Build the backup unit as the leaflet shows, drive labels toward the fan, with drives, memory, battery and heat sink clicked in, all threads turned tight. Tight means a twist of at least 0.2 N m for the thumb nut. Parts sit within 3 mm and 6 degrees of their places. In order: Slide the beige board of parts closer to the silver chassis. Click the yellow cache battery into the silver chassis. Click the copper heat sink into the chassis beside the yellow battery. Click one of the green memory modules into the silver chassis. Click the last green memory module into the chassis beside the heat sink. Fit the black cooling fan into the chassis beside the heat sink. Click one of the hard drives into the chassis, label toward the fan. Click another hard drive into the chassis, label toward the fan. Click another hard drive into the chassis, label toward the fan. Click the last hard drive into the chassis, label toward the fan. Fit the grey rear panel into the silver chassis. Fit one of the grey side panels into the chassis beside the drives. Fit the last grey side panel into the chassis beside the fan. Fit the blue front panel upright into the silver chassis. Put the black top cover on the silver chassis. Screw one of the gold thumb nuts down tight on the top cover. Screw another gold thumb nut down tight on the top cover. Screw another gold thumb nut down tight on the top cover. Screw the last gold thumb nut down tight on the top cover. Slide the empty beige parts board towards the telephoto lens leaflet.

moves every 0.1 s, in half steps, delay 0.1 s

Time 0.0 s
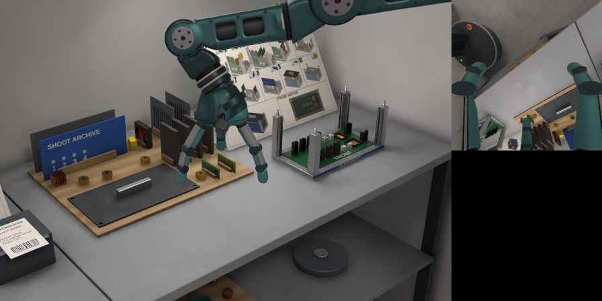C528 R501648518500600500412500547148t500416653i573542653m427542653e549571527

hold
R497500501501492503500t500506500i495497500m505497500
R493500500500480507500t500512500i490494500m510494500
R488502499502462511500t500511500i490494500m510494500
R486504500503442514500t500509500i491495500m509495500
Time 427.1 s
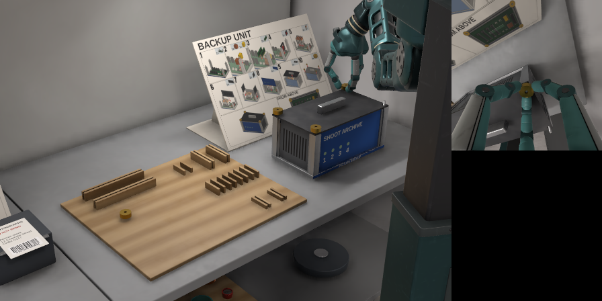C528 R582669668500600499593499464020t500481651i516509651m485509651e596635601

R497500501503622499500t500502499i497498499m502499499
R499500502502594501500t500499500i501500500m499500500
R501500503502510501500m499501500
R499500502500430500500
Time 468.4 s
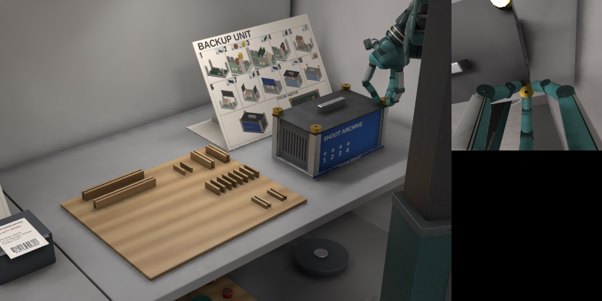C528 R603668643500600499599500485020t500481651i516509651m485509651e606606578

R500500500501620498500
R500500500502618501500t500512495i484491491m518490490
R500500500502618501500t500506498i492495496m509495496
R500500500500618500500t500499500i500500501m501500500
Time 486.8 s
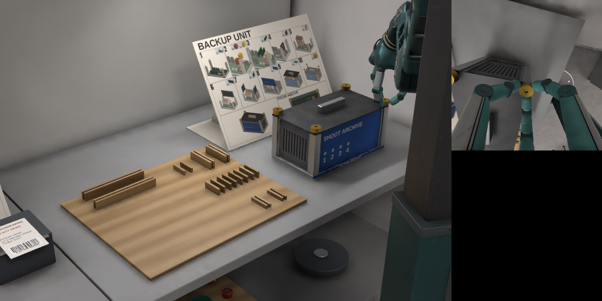C528 R603669643500600500546500411024t500479651i517510651m483510651e599618562

R501500503500380500500t500502499i498499499
R499500502499382502500t500501500i499499500m500500501
R499500502499382502500t500507498i491495497m508495497
R500498500501396503500t500512495i484491492m516491492
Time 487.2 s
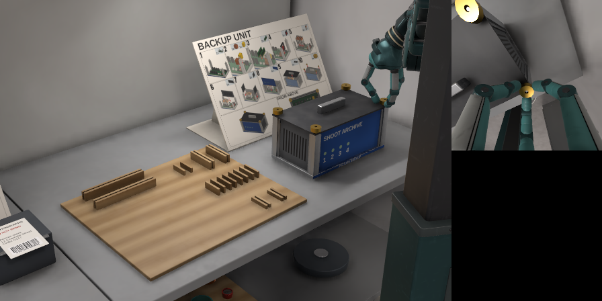C528 R603669643501600499597499475024t500479651i517510651m483510651e604611573

R500498500501474503500t500515493i481489489m519489489
R500498500500560500500
R500498500499608497500i483490490
R498498499501618498500
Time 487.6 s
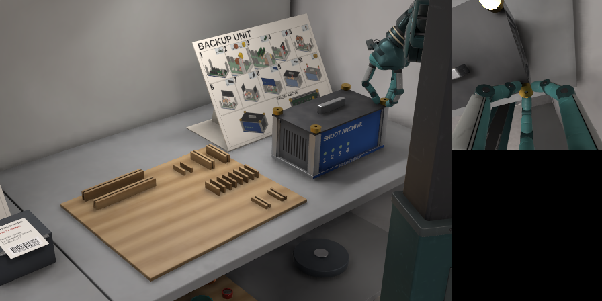C528 R603669643500600499597500477020t500481651i515509651m484509651e605608577

R498498499502620501500
R500498500502620501500t500510496i487493493m513492493
R500498500501620498500t500503499i495497498m504497498
R499498502501604498500t500499500i501500500m499500500
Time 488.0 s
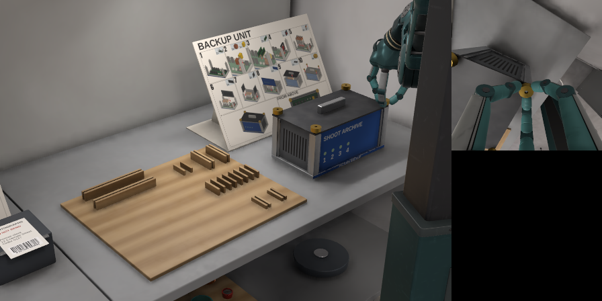C528 R603669643500600499539499408021t500481651i515509651m484509651e599618563

R499498502503526499500t500499500i501501500m499501500
R500500500500442500500
R500500500500392500500
R502500501500382500500
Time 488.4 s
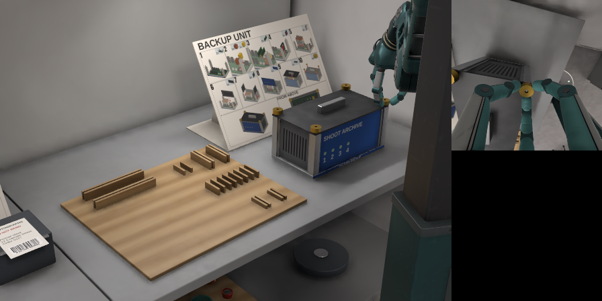C528 R603669643500600499546499411024t500479651i518510651m483510651e599618562

R502500501502380501500t500500499
R500500500500380500500t500498501i500500501m498501501
R500500500499380502500t500502500i497498499m503498499
R499498502499398502500t500509497i489494495m511494495
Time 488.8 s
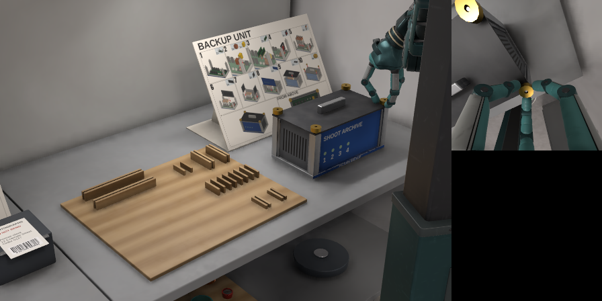C528 R603669643501600500597499475026t500478652i518510652m482510652e604611573

R499498502499474502500t500515493i482489489m519489489
R500500500500560500500t500515493i481489489m518490489
R498498499500608500500t500508496i489494494m512493494
R498498499500620500500t500510495i488493493m514492493
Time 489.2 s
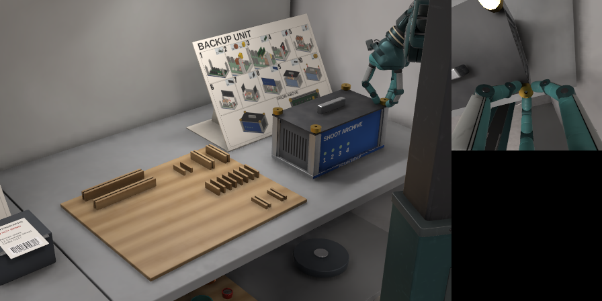C528 R603669643500600499597500477020t500481651i515509650m484509650e605608577

R498498499500620500500t500512495i485491492m515491492
R500498500501620498500t500510495i487493493m512493493
R500498500501618498500t500503499i496497498m504498498
R499498502503604499500t500499500i501500500m499500500
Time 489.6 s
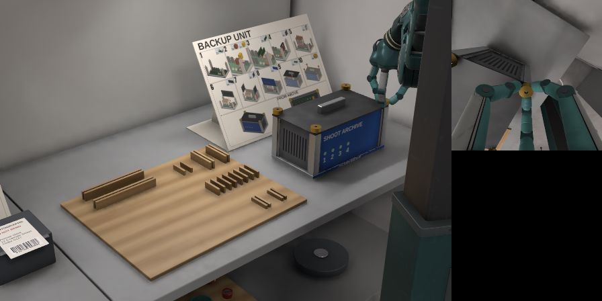C528 R603669643500600498548499412020t500481651i515509651m484509651e601617565

R499498502503526499500t500499500i501501500m499501500
R500500500501440498500
R502500501500392500500
R502500501500382500500
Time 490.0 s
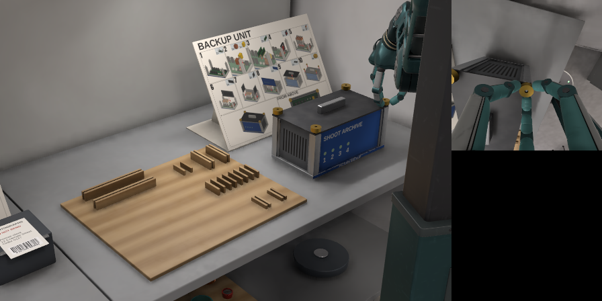C528 R603669643500600499546499411024t500479651i517510651m483510651e599618562

R500500500500382500500
R498500499499380502500t500497501i500500501m497501501
R500500500499380502500t500501500i498499500m503499500
R499498502499396502500t500508497i489494495m511494495
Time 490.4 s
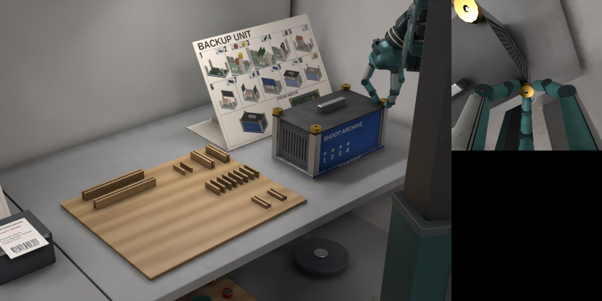C528 R603669643501600500597499475026t500478652i518510652m482511651e604611573

R499498502499474502500t500516493i482489489m519489489
R499500502499560502500t500515493i481489488m518490489
R498498499500608500500i483490490
R498496499501618498500t500512495i486492492m516491492
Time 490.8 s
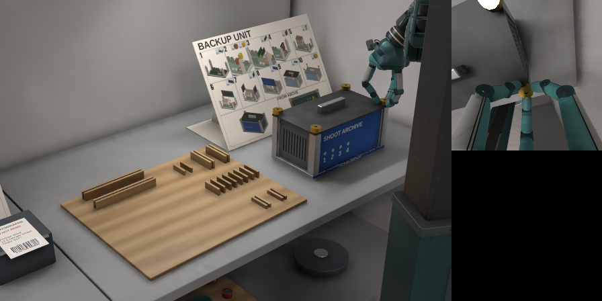C528 R603669643500600499597500477020t500481651i515509650m484509650e605608577

R498498499501620498500t500513494i483490490m517490490
R500498500503620499500t500510496i487492493m513493493
R500498500503620499500t500503499i495497498m505497498
R499498502503604499500t500499500i501500500m499500500
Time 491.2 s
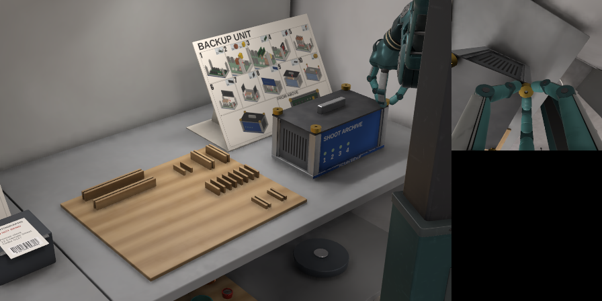C528 R603669643500600499538499408021t500480651i515509651m484509651e599618562

R499498502501526498500
R500500500500440500500
R500500500500392500500
R502500501500382500500
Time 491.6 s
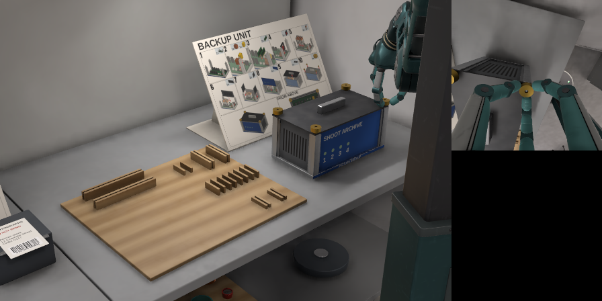C528 R603669643500600499546500411024t500479651i517510651m483510651e599618562

R500500500500380500500
R499500502499380502500
R500500500499380502500t500506498i491495496m509495496
R500498500499388502500t500513494i483490491m517490491
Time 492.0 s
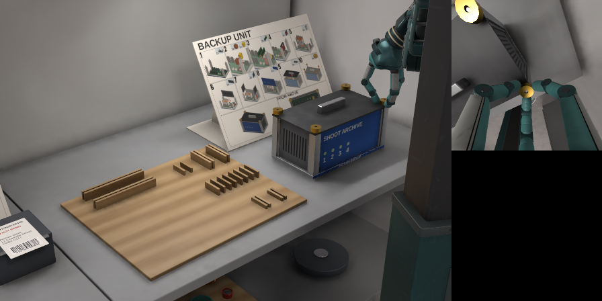C528 R603669643501600500597499475024t500479651i517510651m483510651e604611573

R497498501499428502500t500515493i481489489m519489489
R497498501499470502500m517490490
Rt500513494i483490490
hold
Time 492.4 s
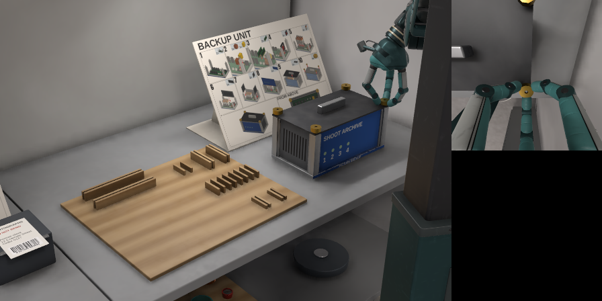C528 R603669643500600500598500518020t500481651i515509650m485509650e606603583

R498498499500510500500
R500498500500548500500
R500498500500590500500
R498498499501614498500
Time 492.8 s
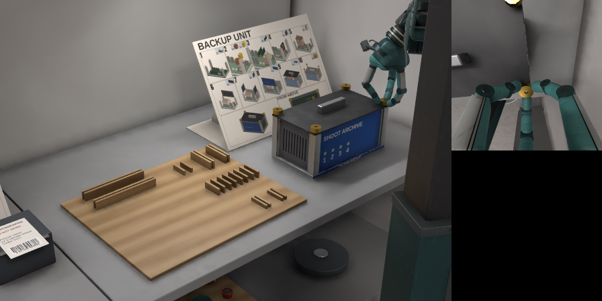C528 R603669643500600499600500497020t500481651i515509650m485509650e606605580

R498498499501618498500t500508497i489494495m511494495
R498498499500618500500t500509496i488493494m512493494
R500500500502620501500t500507497i490494495m510494495
R498500499501622498500t500503499i496498498m504498498
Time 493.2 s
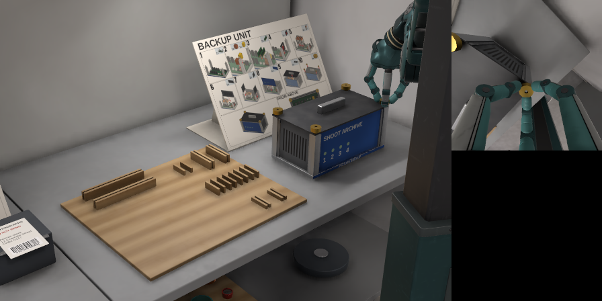C528 R603669643500600499566499425021t500480651i516509651m484509651e602615567

R497500501501606498500t500500499i501500500m500500499
R499500502501526498500t500499500m499500500
R500500500501440498500
R502500501500392500500i499499499
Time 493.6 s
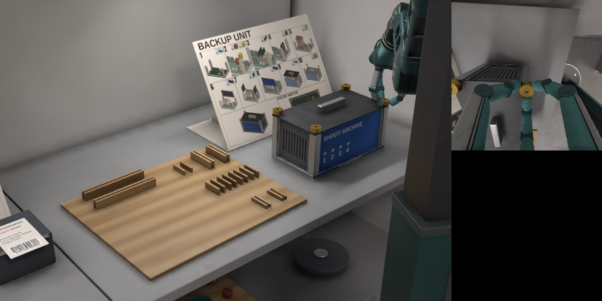C528 R603669643500600499537499407024t500479651i518510652m483510651e599618562

R502502501500382500500
R502500501500382500500
R499500502500380500500i499500500
R499498502499380502500t500506498i492495497m508496497
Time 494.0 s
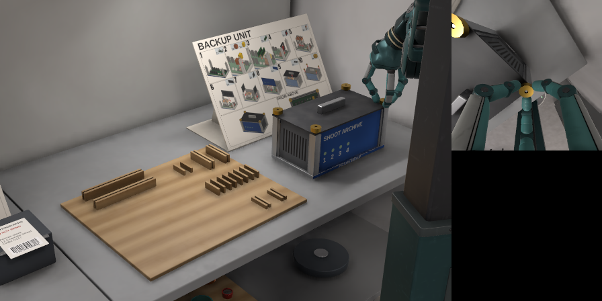C528 R603669643501600500589499455024t500479651i517510651m483510651e603614569

R499498502499396502500t500512495i484491492m515491492
R500498500499474502500t500514493i481489489m519489489
R500500500500560500500t500513494
R500498500500608500500
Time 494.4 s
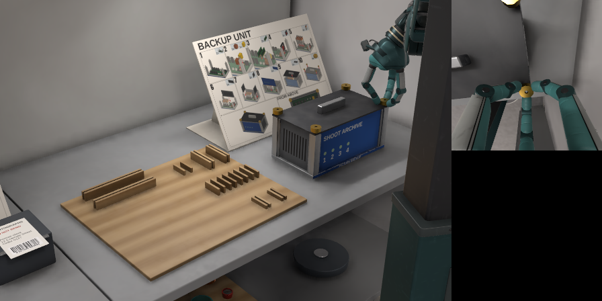C528 R603669643500600499600500496020t500481650i515509651m485509651e606605580

R500498500500618500500
R498500499500620500500i483490490
R497500501503622499500t500511495i487493493m513492493
R497500501501622498500t500503498i496498498m504497498
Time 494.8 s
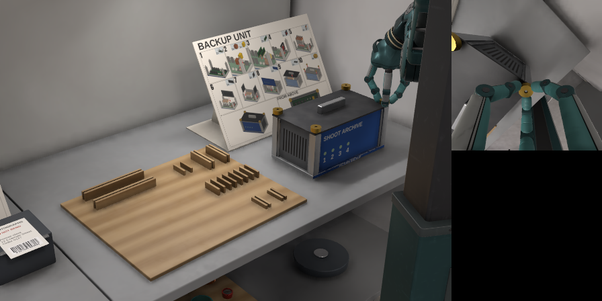C528 R603669643500600499566499425020t500480651i515509650m485509651e602615568

R499500502501606498500t500499500i501500500m499500500
R499500502501526498500i501501500m499501500
R500500500501442498500
R502500501501394498500
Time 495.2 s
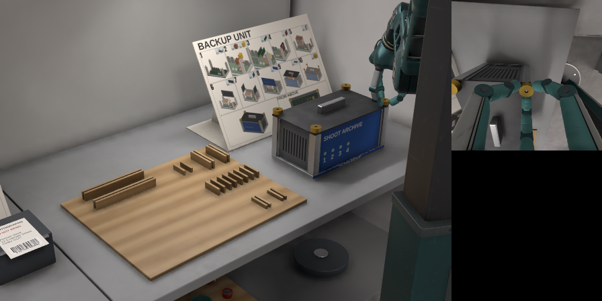C528 R603669643500600499537499407024t500479651i518510651m483510651e599618563

R502500501502382501500
R502500501502380501500
R499500502500380500500
R499500502500382500500t500507497i491495496m509495496
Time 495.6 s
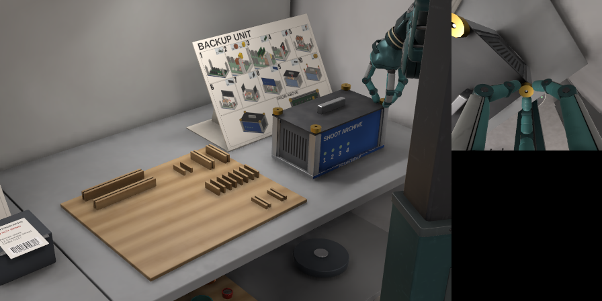C528 R603669643501600500594499465024t500479651i517510651m483510651e604611573

R499498502499396502500t500513494i484491491m516491491
R499498502499474502500t500514494i481489490m518490490
R499498502500558500500
R500498500501610498500
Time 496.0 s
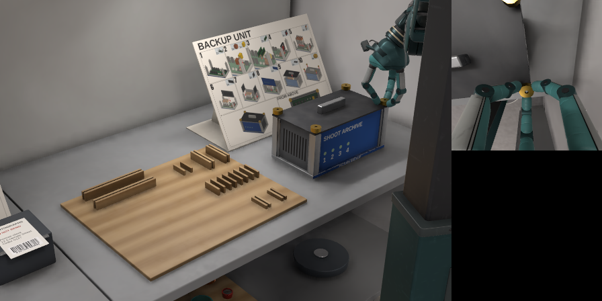C528 R603669643500600499600500496020t500481650i516509650m485509650e606605580

R500498500500620500500i483490490
R498500499502620501500
R499500502503620499500t500511495i487493493m513493493
R500500500501620498500t500503499i495497498m504498498
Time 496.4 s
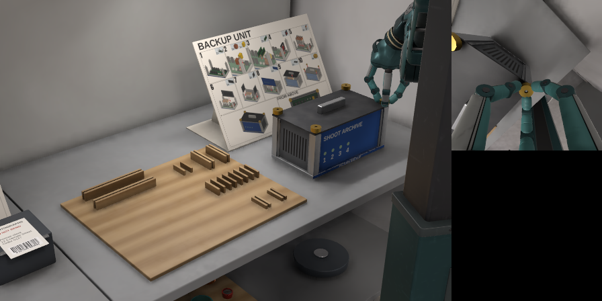C528 R603669643500600499566500425020t500481651i515509651m485509650e602615567

R499500502501606498500t500499500i501500500m499500500
R499500502503528499500t500499500m499501500
R499500502501442498500
R502500501500392500500
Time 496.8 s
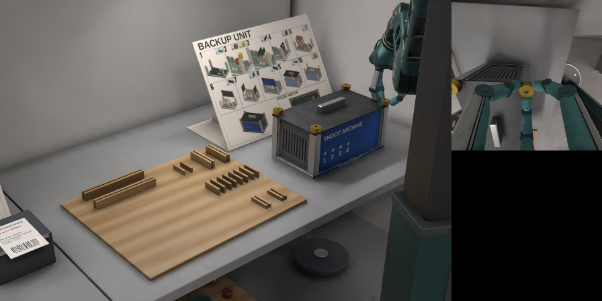C528 R603669643500600500528500404024t500479651i517510651m483510651e598619561

R502500501500382500500
R502500501502380501500
R499500502499380502500t500498501i500500501m497502502
R499498502499382502500t500501500i498499500m501499500
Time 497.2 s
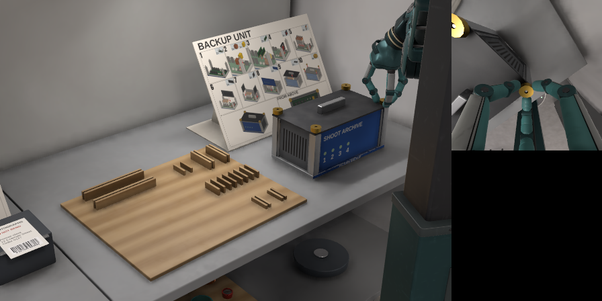C528 R603669643501600500589499455024t500478652i517510651m483510651e603614569

R499498502499390502500t500508497i490494496m510495496
R498498499499428502500t500516493i482490490m519489490
R498498499499470502500t500515493i481489488m519489489
hold
